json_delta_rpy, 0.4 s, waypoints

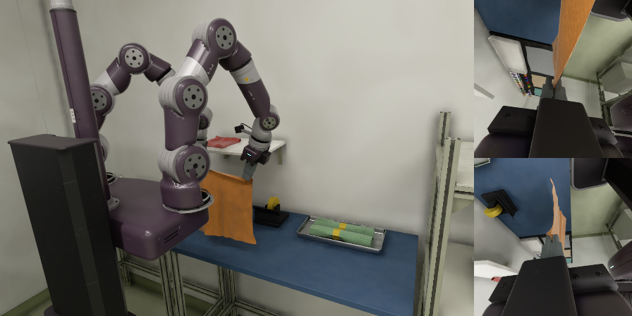R 353 -200 1139, 11 42 -90, -99 4 -10, 2. L 349 51 1137, 10 47 -88, -99 4 -10, 6. Base. Camera -502 -695 1480, 82 51 -27, 51 -86 -6

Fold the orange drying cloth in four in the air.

{"right": {"position": {"x": 0.8, "y": -0.4, "z": -0.9}, "rotation": {"roll": -0.2, "pitch": 0.0, "yaw": -0.1}, "grip": 0.00}, "left": {"position": {"x": 1.0, "y": -0.7, "z": 0.5}, "grip": 0.00}, "base": {"forward": 0.0, "left": 0.3, "turn_left": 0.0}}
